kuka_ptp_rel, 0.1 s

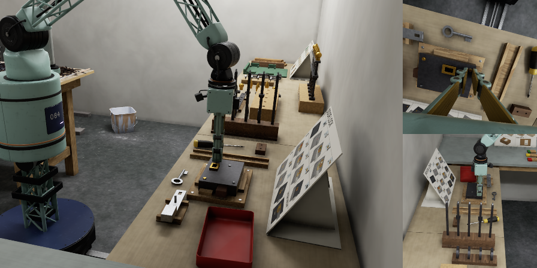R joints 12 54 89 0 37 -17, 886 -178 840, 0 0 -100, -10 100 0, 15. Torso joints 150. Base. Camera 1087 -1349 1362, -20 91 -35, 97 23 4

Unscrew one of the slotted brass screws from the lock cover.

PTP_REL {A1 0.24, A2 0.05, A3 -0.15, A4 0.01, A5 0.10, A6 0.29}
